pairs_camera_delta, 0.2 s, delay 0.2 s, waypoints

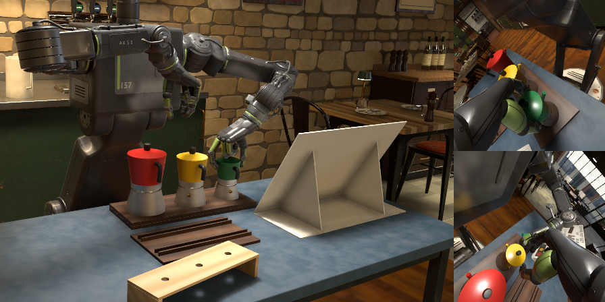R -128 -102 1484, -5 96 26, 65 -16 74, 40, tips 15 19 124, 24 74 125, 7 74 125, -10 40 66, -21 39 59. L 5 36 1620, -6 96 26, 95 -3 32, 62, tips 15 -9 124, 24 -86 125, 6 -86 125, -10 -40 62, -21 -39 56. Base. Camera 567, 6 -96 -26

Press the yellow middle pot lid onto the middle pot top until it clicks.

R: position x=+0 y=+0 z=+0 rotation rx=-0.3 ry=+0.7 rz=+0.4 grip=-1 thumb thumb_x=+0 thumb_y=+0 thumb_z=+0 index index_x=+0 index_y=+1 index_z=+0 middle middle_x=+0 middle_y=+0 middle_z=+0 ring ring_x=+0 ring_y=+0 ring_z=+0 little little_x=+0 little_y=+0 little_z=+0 | L: position x=+1 y=-22 z=-5 rotation rx=+0.1 ry=-0.6 rz=-0.1 grip=+26 thumb thumb_x=+0 thumb_y=+14 thumb_z=+0 index index_x=+0 index_y=-13 index_z=+0 middle middle_x=+0 middle_y=-14 middle_z=+0 ring ring_x=+0 ring_y=+0 ring_z=+2 little little_x=+0 little_y=+0 little_z=+3 | base forward=+1 left=+0 turn_left=+0.0
